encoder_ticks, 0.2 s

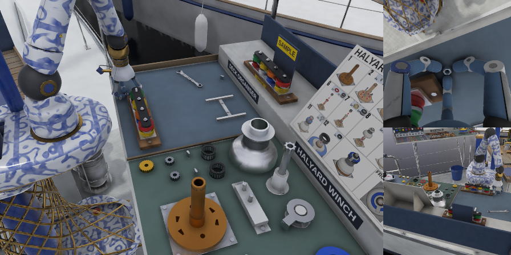R joints -24 27 15 132 -18 22 20, 325 204 859, 1 0 -100, 83 56 1, 24, tips 0 -19 132, 17 10 132, -17 11 132. Torso joints 551. Base. Camera 178 -838 1577, 29 69 -66, 92 -38 1
1770,2352,2215,3555,1847,2301,2272,24,0,-19,132,17,10,132,-17,11,132,551,0,0,2048

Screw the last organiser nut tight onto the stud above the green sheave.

1769,2355,2214,3554,1846,2299,2272,21,0,-16,132,15,9,132,-15,8,132,551,0,0,2048
